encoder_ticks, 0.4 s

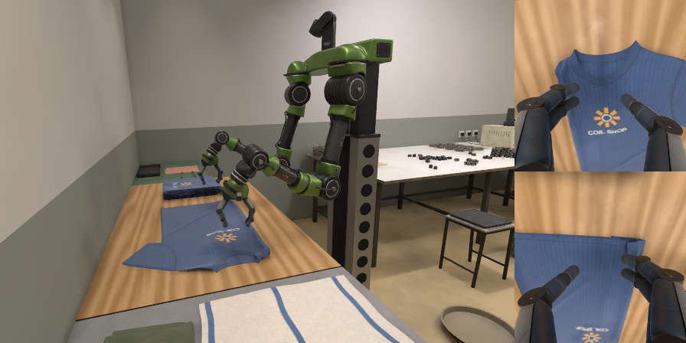R joints 11 9 114 13 -84 163, 551 -284 913, 1 0 -100, -99 -16 -1, 60, tips 0 -39 146, 12 38 147, -12 38 147. L joints 14 10 113 15 -85 161, 549 312 913, 0 0 -100, 99 -15 0, 60, tips 0 39 145, 12 -38 147, -12 -38 146. Torso joints 608. Base. Camera 747 1244 1308, -28 -93 -22, -96 29 -2
2170,2150,3340,2195,1093,3904,60,0,-39,146,12,38,147,-12,38,147,2210,2156,3331,2213,1086,3874,60,0,39,145,12,-38,147,-12,-38,146,608,0,0,2048

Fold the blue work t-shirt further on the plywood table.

2163,2177,3301,2191,1106,3908,47,0,-31,145,12,31,146,-12,31,146,2204,2184,3291,2209,1099,3877,48,0,33,146,12,-33,147,-12,-33,146,608,0,0,2048
